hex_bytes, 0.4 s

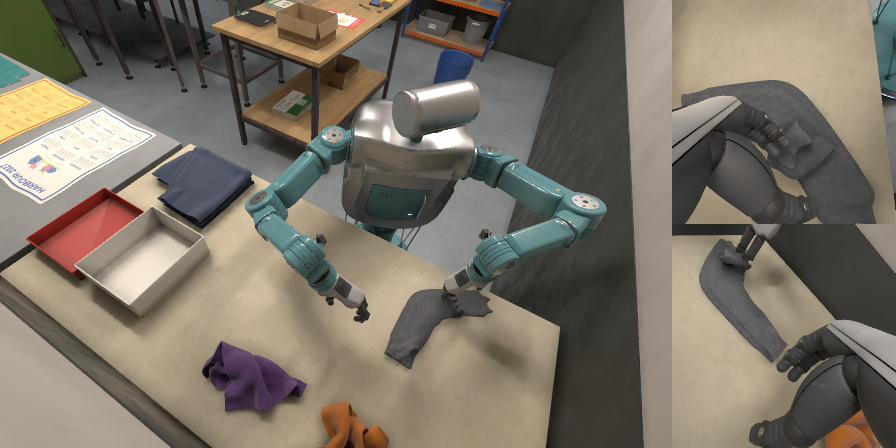R 77 753 321, 0 100 0, 92 0 -40, 60, tips 15 9 125, 21 84 126, 4 84 125. L 424 787 394, 57 82 7, 81 -57 10, 58, tips 15 -11 124, 21 -83 125, 4 -83 125. Base. Camera 1684, 6 79 61, 100 -7 0

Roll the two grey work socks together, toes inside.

8008008008008008005FD8008008008008008008008008007F9880835B6780780B47F7FE8328018017CD8008017C7804800800800
